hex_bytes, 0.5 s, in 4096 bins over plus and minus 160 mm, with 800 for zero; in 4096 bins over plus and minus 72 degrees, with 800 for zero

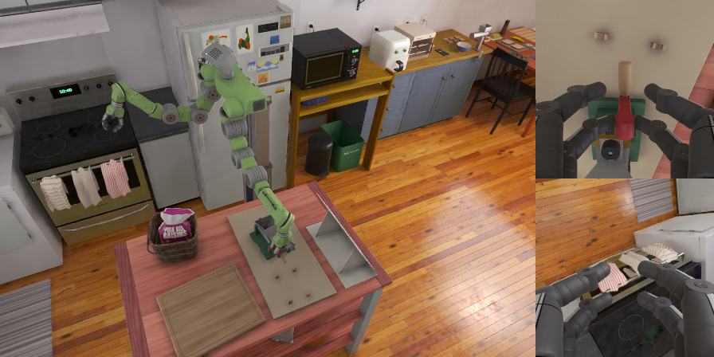R -892 1278 1753, -41 90 -14, -89 -43 -14, 27, tips 18 -21 146, 18 21 147, -18 21 146, -18 -22 147. L 79 1516 1072, -1 100 5, -85 2 -53, 37, tips 18 27 147, 18 -27 147, -18 -15 144, -18 16 144. Base. Camera 1666, 0 69 72, 100 -1 0

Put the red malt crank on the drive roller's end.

800800800800800800C9F800800800800800800800800800800800800814809A28800800800B33800800800800800800800800800800800800800800800
